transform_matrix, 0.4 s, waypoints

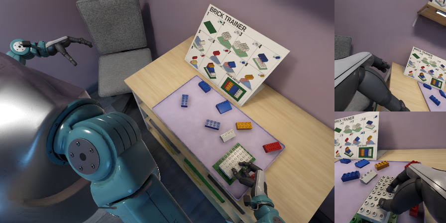R 227 -556 42, 33 66 -67, 90 -44 0, 11, tips 19 29 124, 16 66 125, 7 43 74. L 385 232 221, 5 -91 -41, -100 -2 -8, 96, tips 15 12 123, 21 -106 124, 4 -106 125. Base. Camera 22 -382 748, 41 24 -88, 41 -91 -5
right matrix: 0.294 0.897 0.331 0.227 0.602 -0.443 0.665 -0.556 0.743 0.004 -0.670 0.042; gripper: 0.011; thumb: 0.019 0.029 0.124; index: 0.016 0.066 0.125; middle: 0.007 0.043 0.074
left matrix: -0.061 -0.997 0.050 0.385 -0.409 -0.021 -0.912 0.232 0.911 -0.076 -0.406 0.221; gripper: 0.096; thumb: 0.015 0.012 0.123; index: 0.021 -0.106 0.124; middle: 0.004 -0.106 0.125
base: 0.000 0.000 0.000

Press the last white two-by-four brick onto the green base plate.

right matrix: 0.273 0.897 0.348 0.226 0.618 -0.441 0.651 -0.554 0.738 0.037 -0.674 0.028; gripper: 0.009; thumb: 0.015 0.031 0.124; index: 0.015 0.063 0.124; middle: 0.007 0.043 0.073
left matrix: -0.061 -0.997 0.050 0.386 -0.410 -0.021 -0.912 0.232 0.910 -0.076 -0.407 0.220
